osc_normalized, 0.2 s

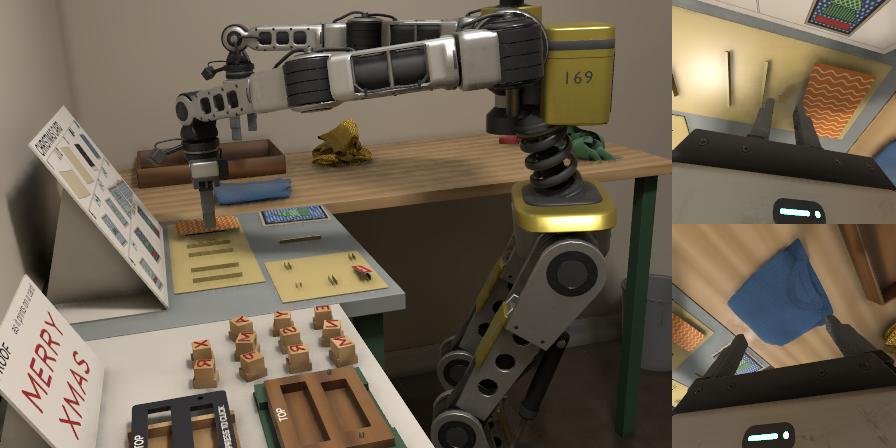R 628 -244 148, -1 0 -100, 0 -100 0, 110. L 593 113 43, -1 -1 -100, 42 -91 1, 28. Base. Camera 100 1323 419, 19 -94 -30, -98 -19 -5

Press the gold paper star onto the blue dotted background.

[0.000, 0.000, 0.000, 0.000, 0.000, 0.000, -0.99, 0.002, 0.003, -0.008, 0.011, -0.007, 0.001, 0.49, 0.000, 0.000, 0.000]
